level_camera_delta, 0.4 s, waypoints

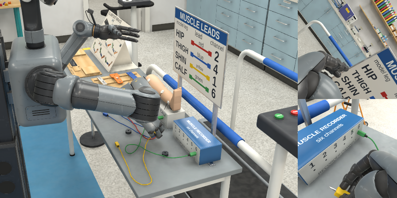R 35 878 1420, 20 85 49, 65 26 -71, 7, tips 17 35 123, 25 59 125, 6 59 124, -14 43 56. L -90 551 1720, 77 2 -63, -62 -21 -76, 96, tips 17 13 122, 29 -106 123, 6 -107 125, -18 -107 121. Base. Camera 941, 0 46 89, 100 0 0

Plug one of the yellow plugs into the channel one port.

R516516504501523514493t507539479i498478490m500481489r500500500 L500500500500500500500 B500500500
